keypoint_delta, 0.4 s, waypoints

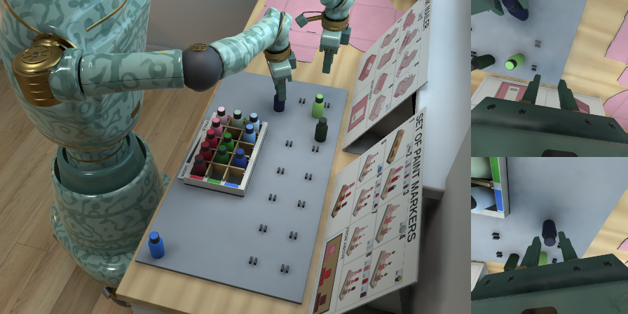R 114 907 1079, 12 99 3, -16 -1 99, 36. L 244 862 1138, 0 100 -1, 28 1 96, 36. Base. Camera 983, -1 74 68, 100 1 0

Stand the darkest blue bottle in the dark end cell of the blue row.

R500500499497500519503501482 L500500500 B500500500
